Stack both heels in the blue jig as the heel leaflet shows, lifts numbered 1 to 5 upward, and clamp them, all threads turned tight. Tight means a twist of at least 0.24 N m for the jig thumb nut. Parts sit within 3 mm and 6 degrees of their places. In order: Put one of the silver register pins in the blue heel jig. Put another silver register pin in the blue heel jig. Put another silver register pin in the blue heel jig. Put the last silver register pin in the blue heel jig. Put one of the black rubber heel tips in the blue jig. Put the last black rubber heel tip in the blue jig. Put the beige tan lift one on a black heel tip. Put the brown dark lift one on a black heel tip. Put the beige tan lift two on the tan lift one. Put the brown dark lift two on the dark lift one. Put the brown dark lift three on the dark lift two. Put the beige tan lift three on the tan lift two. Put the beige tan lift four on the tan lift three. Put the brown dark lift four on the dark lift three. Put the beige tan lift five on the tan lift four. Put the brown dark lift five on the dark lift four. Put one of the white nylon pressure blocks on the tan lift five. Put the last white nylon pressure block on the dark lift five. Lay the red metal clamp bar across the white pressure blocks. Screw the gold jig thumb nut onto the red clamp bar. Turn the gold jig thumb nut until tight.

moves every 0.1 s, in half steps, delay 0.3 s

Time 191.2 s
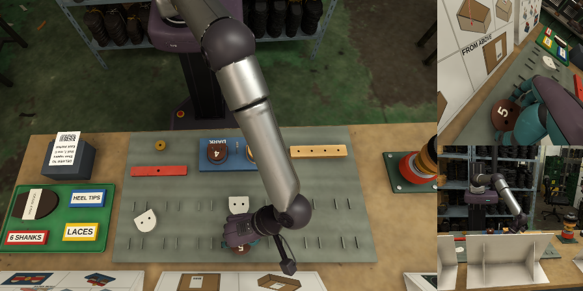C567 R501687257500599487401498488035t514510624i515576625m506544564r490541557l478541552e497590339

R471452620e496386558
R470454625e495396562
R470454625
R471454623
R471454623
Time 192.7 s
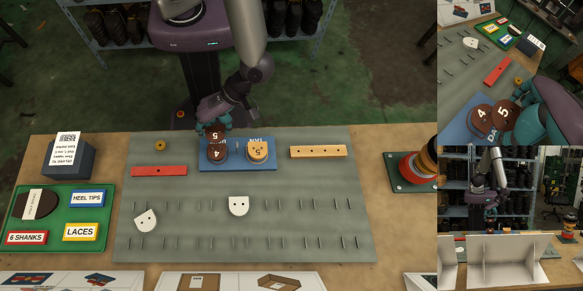C567 R485665331500599486401498488036t514510624i514577625m506545563r490542556l478542551e492536379

hold
R499506490
R500514477
R501526459499502499500
R502534449
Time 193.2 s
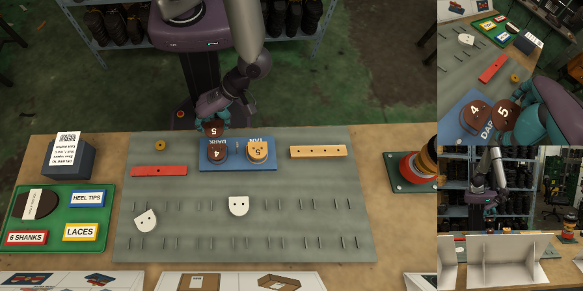C567 R484666332500599486401498488036t514510624i514577625m506545563r490542556l478542551e492536378

R501540453497502497500
R500540466
R500534483
R500528494
R499524499
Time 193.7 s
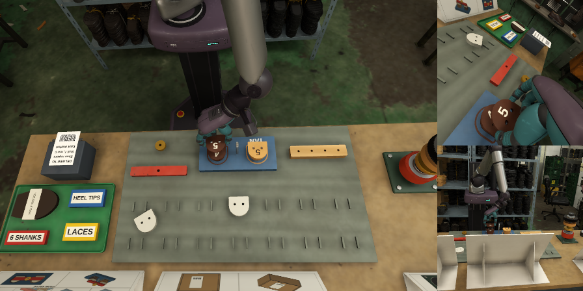C567 R485674323501599485401499489036t514510624i514577625m506545563r490542556l478542551e496543369

R499524501e521520490
R499516501499502501500e518514493
Re511508497
hold
hold
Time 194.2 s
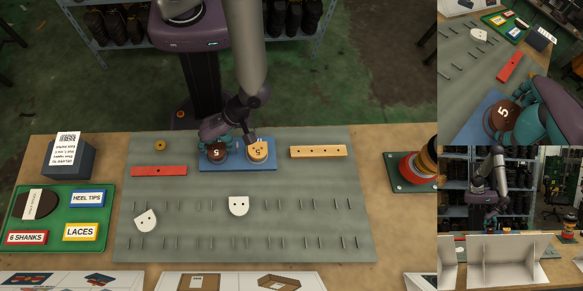C567 R485680322501599485401499489036t514510624i514577625m506545563r490542556l478542551e499548366

Rt501515499i502487498
Rt499500500i500499500
R499500501t500498500i500502500
Rt500496500i499504500
Rt501494500i500509500m500499503r500499502l500499502
Rt501495500i501509500m500500506r501497503l500499504
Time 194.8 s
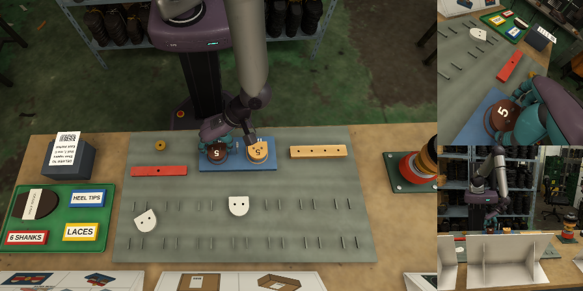C567 R485680321500599484401499490039t514508624i514578625m506545563r490542556l478542551e500548366

Rt501500500i501506500m500498507r500499506l500499503
Rt500503500m500500506l501498503
R497490503m500500505r500500504l501498503
R497474503i500499500m500501504r500500502l501499504
R499446501t500501500r500500502
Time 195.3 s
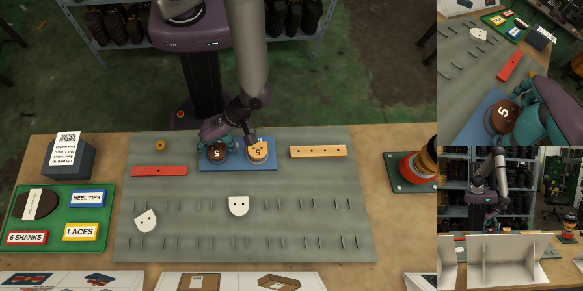C567 R485680321500599484401499490046t515504624i515587625m506543570r490540561l478540555e500548366

R499416501r500500502
R504414484501500499500r500500502l500500501
R517440455
R529484422503500500500r500500501e504522470
R540522402506500500500e524554442
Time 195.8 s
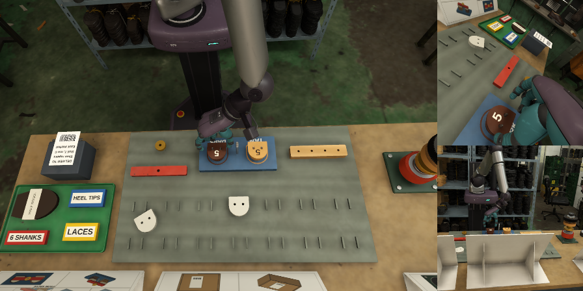C567 R486667321501599484401499490044t515506624i515587625m506544574r490540565l479539559e493540372

R543546394506500500500
R542554392504500501500
R542556392504500501500
R540554394
R533550412503500500500
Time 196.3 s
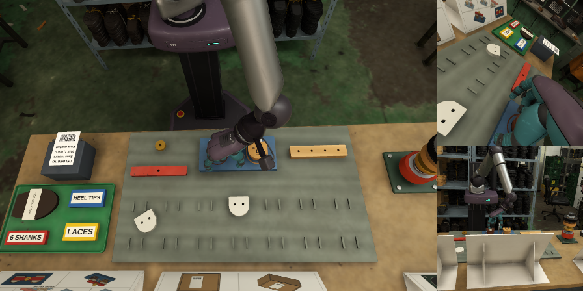C567 R494671300500599488400499490044t515506624i515587625m506544574r490540566l479539559e496551360

R522544443501498499500
R511532472
hold
hold
hold
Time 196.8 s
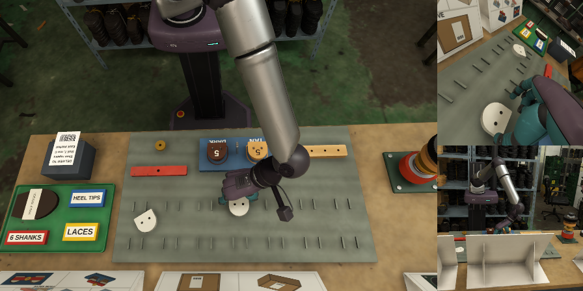C567 R501682282500600491401499490044t515506624i515587625m506544574r490540566l479539559e499569348

hold
R499512501500500500500e510512499
R497526503501500501500
R497534503
R499530501
R499518501
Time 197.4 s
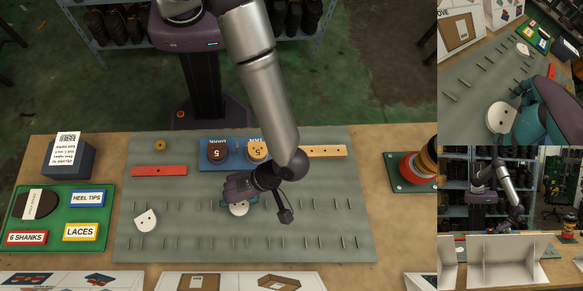C567 R501685282500600491401499490044t515506624i515587625m506544574r490540566l479539559e500571347

R497508503
hold
hold
Rt500505500i500495500
hold
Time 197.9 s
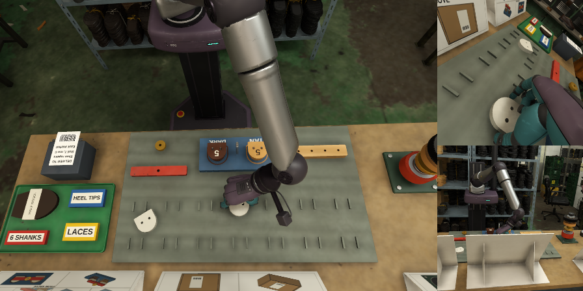C567 R501689282499600491401498489044t515506624i515587625m506544574r490540566l479539559e501574346

Ri500495500
Rt500504500i500495500
Rt500504500i500495500
hold
Rt501514499i501486499m500500498r500501498l500501498
Rt502524496i503477496m500500497r500500497l501500497
Rt502527496i503475495m500500497l501501497
Rt502528495i503473494m500500497r500500497l501501497
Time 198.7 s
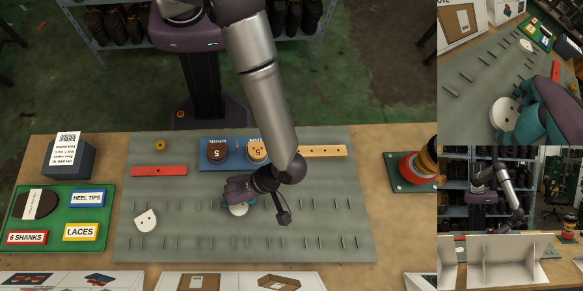C567 R501689282499600491401498489036t515511624i515580625m506544574r490540565l478539559e501574346

Rm500500497r500500497
Rm500500497l500500498
Rm500500497r500500497l500500498
hold
R499492501m500500497r500501497l500501498
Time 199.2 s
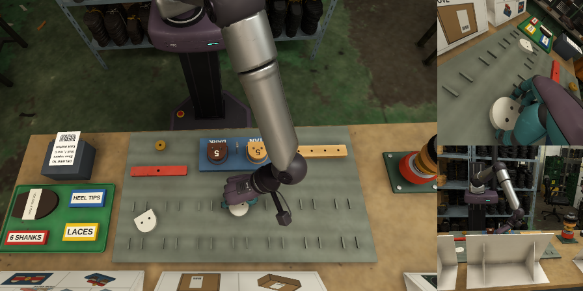C567 R501689282499600491401498489034t515512624i515579625m506544568r490540561l479540555e501574346

R499482501
R503462514m500500497l500501498
R507444538t503528495r500501499
R516430566
R522426589m500501499r499501499e506420559
R526426602e508418566
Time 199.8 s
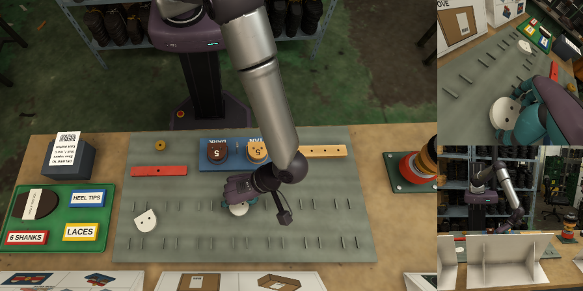C567 R501685283499600491401498489034t515512624i515579625m506544564r490541557l478541552e500569349

R528426606e503422571
R528432609r500501499e499428569
R529444613
R530464617
R532482621
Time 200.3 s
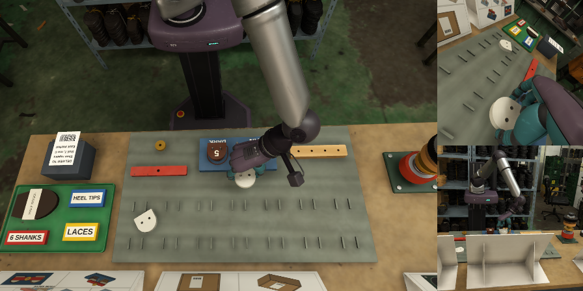C567 R507669303500600491401499489035t515512624i515579625m506545563r490542556l478541551e500551364

R526498607
R520504582
R510506549
R504502524
hold
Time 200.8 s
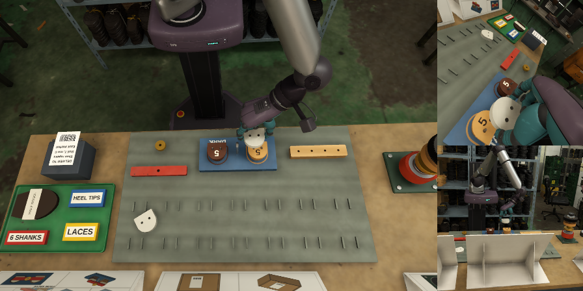C567 R514663328499600491401498489035t515512624i515579625m506545563r490543556l478541551e501543375

hold
hold
R500510486500502500500
R501522470500504500500e517526480
R502538449500506500500e525540466
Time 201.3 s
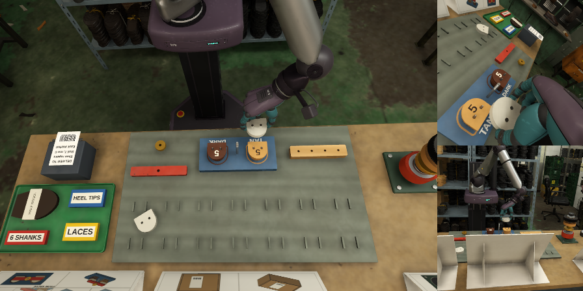C567 R515664333499600491401498489035t515513624i515579625m506545563r490543556l478541551e502542375

R504546442500506500500
R503544455
R501540479
R500530497499498499500
R500522503499496499500
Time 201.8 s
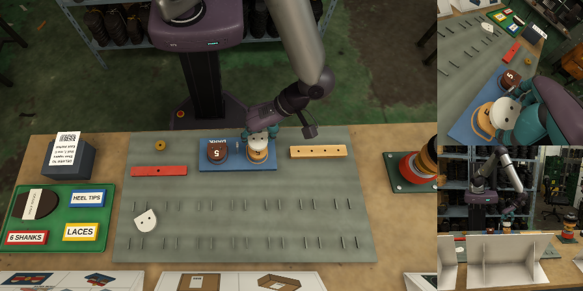C567 R516672323498600492400498493035t515513624i515579625m506545563r490543556l478541551e506551368

R500512503
hold
hold
hold
Rt501514498i501486498
